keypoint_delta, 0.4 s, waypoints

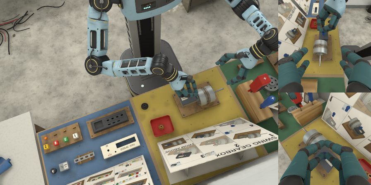R 169 1032 385, 65 69 -30, -41 -1 -91, 0, tips 19 -5 131, 19 7 131, -19 8 131, -19 -7 131. L 310 964 448, -64 73 -24, -35 0 94, 82, tips 19 49 131, 19 -49 131, -19 -49 131, -19 49 131. Base. Camera 1165, -6 93 35, 100 7 0

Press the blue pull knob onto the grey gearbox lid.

R500480499497502501497502501t500503498i500495497m500495498r500504499 L501501498497500504501501496t500500500i500500500m500499500r500501500 B500500500
